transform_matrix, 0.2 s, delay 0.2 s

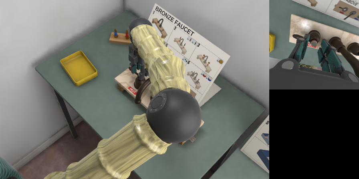R 707 -355 174, 0 0 -100, -50 -86 0, 36. Camera -13 -563 1129, 54 18 -82, 29 -96 -1
matrix: 0.864 -0.503 0.003 0.707 -0.503 -0.864 -0.003 -0.355 0.004 0.001 -1.000 0.174; gripper: 0.036

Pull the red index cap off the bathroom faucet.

matrix: 0.864 -0.503 0.005 0.707 -0.503 -0.864 -0.003 -0.355 0.005 0.000 -1.000 0.166; gripper: 0.035
